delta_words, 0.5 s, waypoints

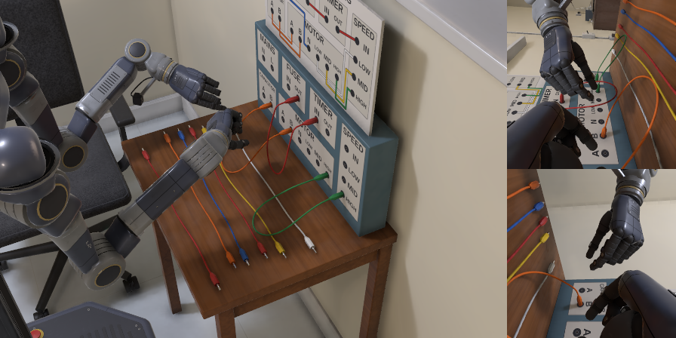R -65 1010 1187, 63 62 47, -40 -26 88, 11, tips 15 28 125, 15 65 126, 6 44 74, -10 40 66, -21 39 59. L -122 1010 1311, 77 62 17, -40 26 88, 11, tips 15 -28 124, 16 -66 126, 6 -44 74, -10 -40 66, -21 -39 59. Base. Camera 1120, -2 69 73, 100 3 0

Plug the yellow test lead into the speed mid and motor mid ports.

R left 42 up 9 near 24 tipnear 3 cw 21 tipleft 3 open 1t500500500i500500500m500500500r500500500l500500500 L left 24 up 7 near 11 ccw 21 tipleft 4t500501501i500500500m500500501r500500500l500500499 B500500500
